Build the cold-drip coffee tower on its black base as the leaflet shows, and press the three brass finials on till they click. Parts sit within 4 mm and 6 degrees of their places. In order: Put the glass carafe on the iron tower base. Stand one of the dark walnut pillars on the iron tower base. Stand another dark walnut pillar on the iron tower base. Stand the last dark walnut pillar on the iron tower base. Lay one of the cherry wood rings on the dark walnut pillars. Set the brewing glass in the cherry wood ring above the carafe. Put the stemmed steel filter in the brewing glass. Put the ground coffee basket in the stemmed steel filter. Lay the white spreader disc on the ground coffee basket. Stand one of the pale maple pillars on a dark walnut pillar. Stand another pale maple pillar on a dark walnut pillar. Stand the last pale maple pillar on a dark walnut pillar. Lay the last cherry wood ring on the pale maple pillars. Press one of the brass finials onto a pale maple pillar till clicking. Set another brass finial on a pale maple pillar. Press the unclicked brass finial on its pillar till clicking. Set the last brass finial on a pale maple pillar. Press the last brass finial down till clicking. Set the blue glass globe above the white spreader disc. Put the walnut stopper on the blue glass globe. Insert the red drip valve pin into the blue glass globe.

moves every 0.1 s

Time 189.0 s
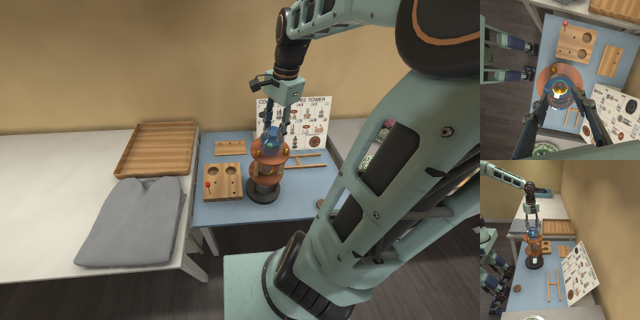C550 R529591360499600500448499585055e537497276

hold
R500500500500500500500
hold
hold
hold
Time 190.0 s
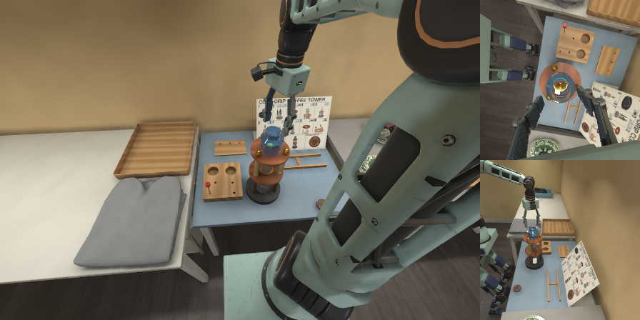C550 R529584360499600501448499586079e536497274

R521481493
R533494489
R541507486
R545516485
R546522484
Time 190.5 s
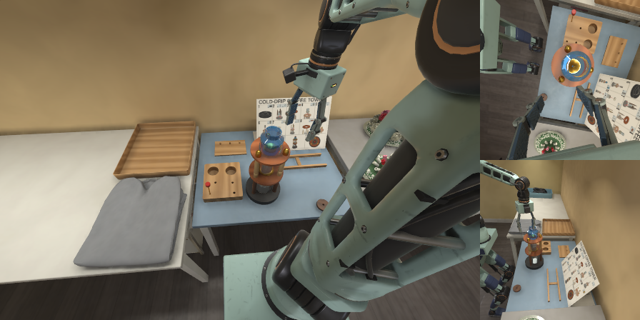C550 R547582354499600501448499586079e534496268

R545523485
R544523485
R544524485
R544524485
R543525485
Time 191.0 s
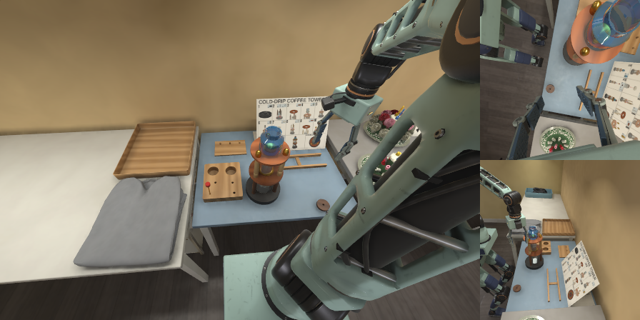C550 R574597345499600500448499586079e539497270

R542527485e519503506
R541529486e523504507
R539533487e525505508
R534538488500500498500
R526542491
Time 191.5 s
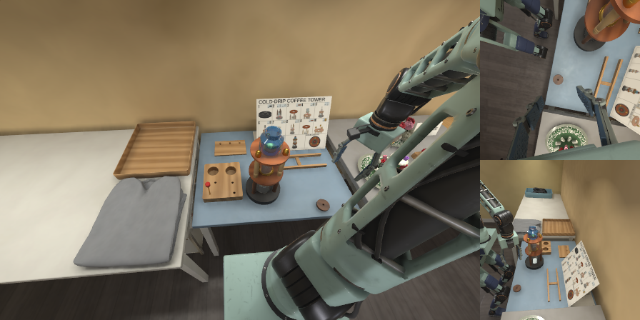C550 R594615338500600500448500586079e551499274

R518547494
R509550498
R502552500
R499553500
R499552500
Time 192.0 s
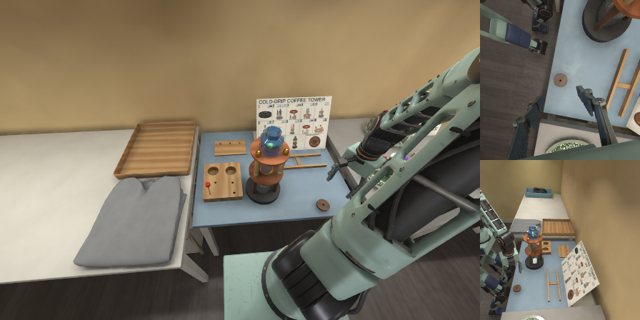C550 R598640337500600500448500586079e566507285

R499552500e526522524
R499552501
R500550500
R500544500
R500534500
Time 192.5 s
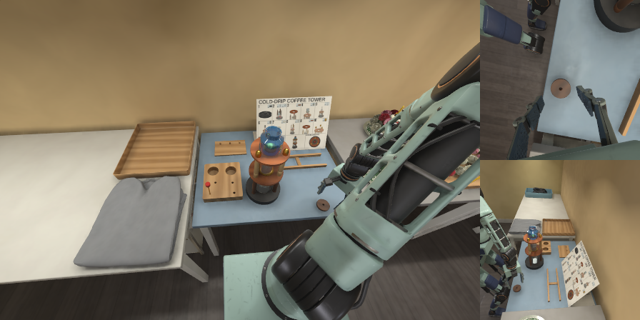C550 R598667336500600500448500585079e578520299

R500523500
R500511500
hold
hold
hold
hold
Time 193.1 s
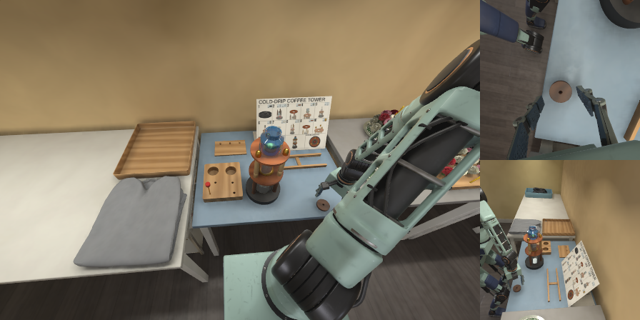C550 R597673337500600500448500585079e580524303

R500507501
R499514501
R499515501
R499512500
R500507500
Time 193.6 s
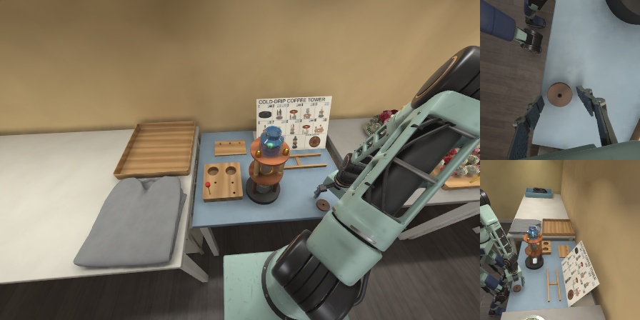C550 R597679337500600500448500585079e582528306

R500503500
hold
hold
R500500500500500500473
hold
hold
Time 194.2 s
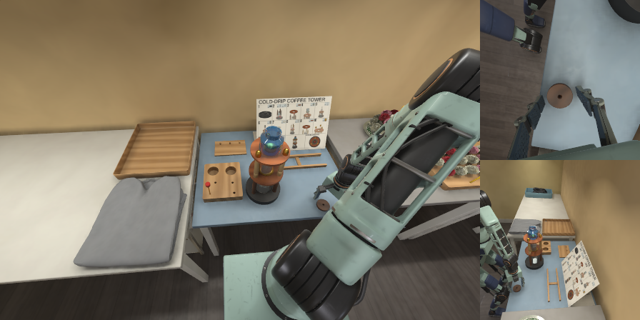C550 R597680337501600500448500585071e582529307

hold
hold
hold
R500498500
R500491500
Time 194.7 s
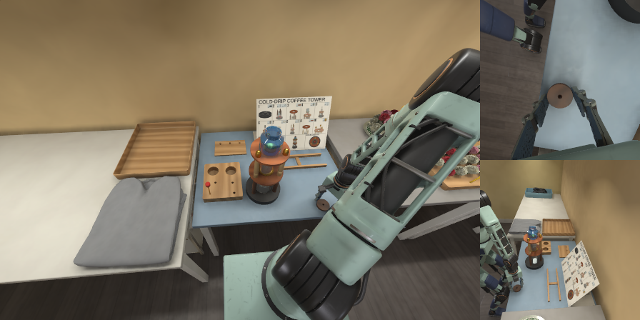C550 R597680337501600500448500585057e582528307

R500481500
R500467499
R500456500
R500449500e484470468
R500447500
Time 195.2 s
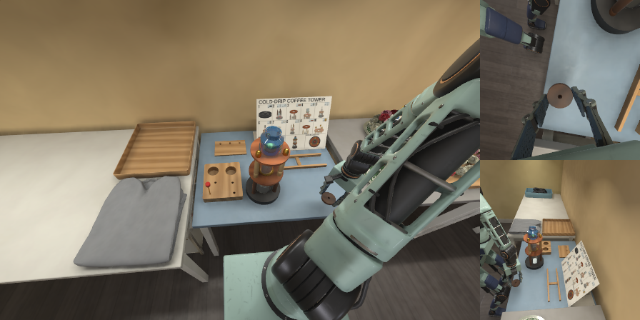C550 R597661337501600501448500586057e575516295

R500445500
R499446501
R495446502
R489446504
R481449507
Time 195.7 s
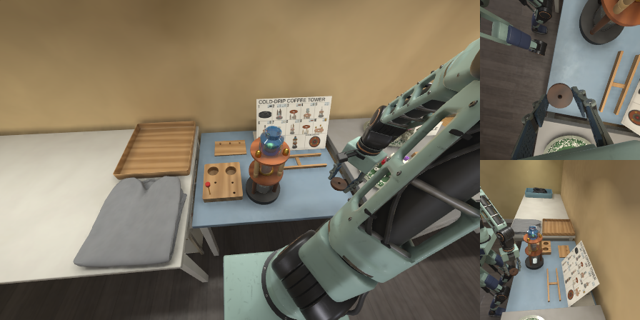C550 R595632337501600501448500586057e560503281

R474453510
R467458512
R463460513
R462463513
R460464514500499501500
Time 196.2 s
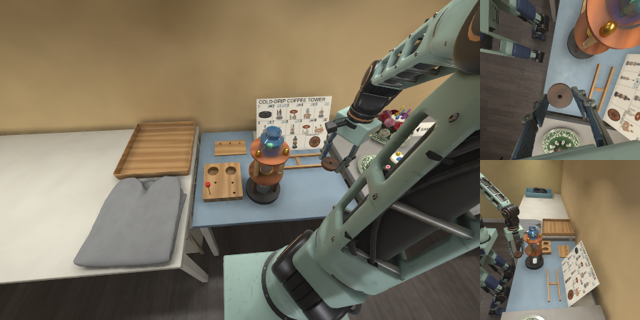C550 R578608344501600500448500586057e544498273

R459467514
R459467514
R459467514
R458466514
R459467514
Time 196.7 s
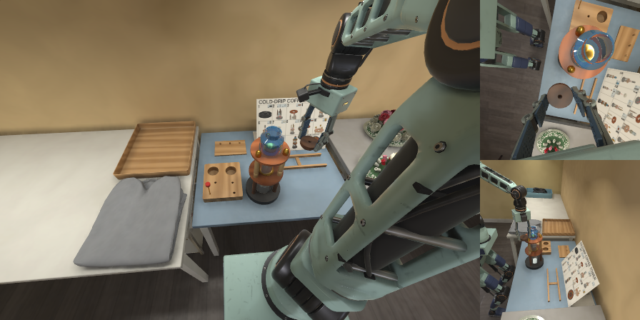C550 R555590351501600501448500585057e535496268

R459466514
R459470514
R458475515
R463489513
R472503510
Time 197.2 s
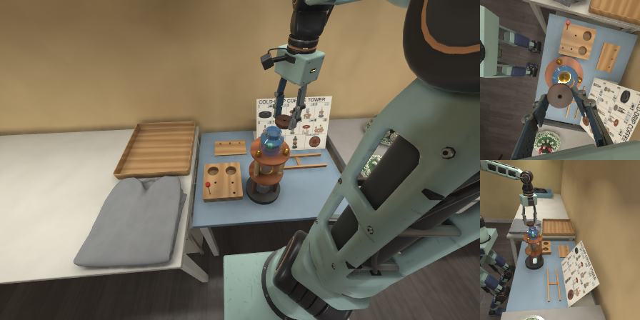C550 R535576358501600500448500585057e534497271

R484514506
R493519502
R499514500
hold
hold
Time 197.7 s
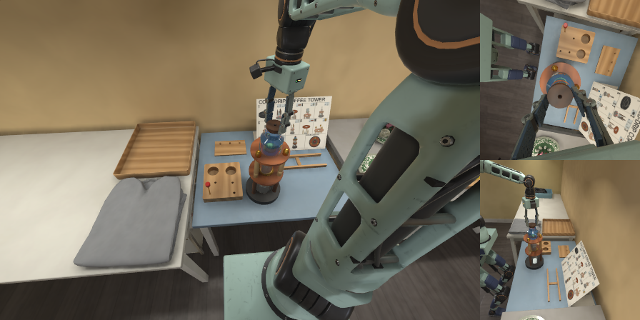C550 R529582360500600500448500585057e535497274

hold
R500501500500500499500
R499503501
R498505501500500499500
R499506501
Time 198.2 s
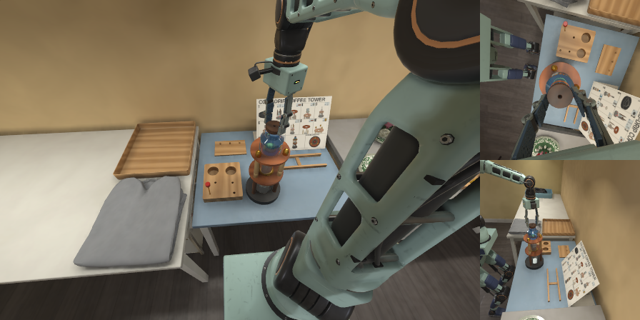C550 R529584360502600500448500585057e535497274

R500505500
R500505500
R500505500
R500506500
hold
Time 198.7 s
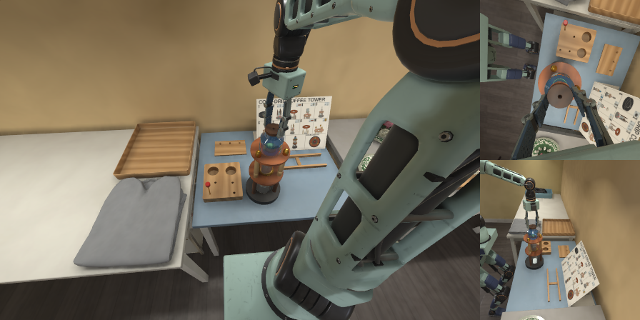C550 R529586361502600501448500585057e536497275

R500502500
hold
hold
R500500500
hold
hold
hold
R500500500500500500516
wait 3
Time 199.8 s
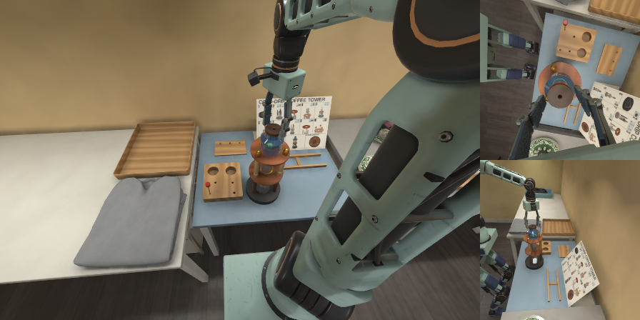C550 R529587360502600501448500585070e536497275

hold
hold
R500497500
R500489500
R498482499
R493477498
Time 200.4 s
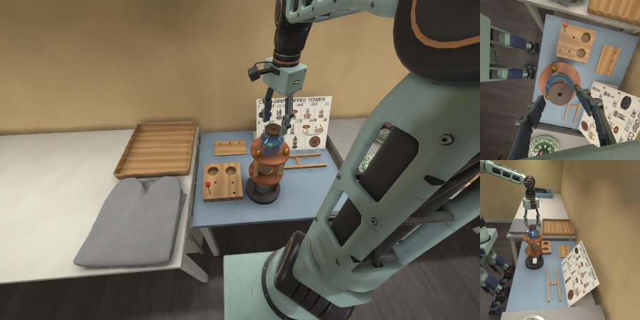C550 R528582360502600501448500585073e535497274

R485482497
R473497495
R464514493
R460527492
R458534492
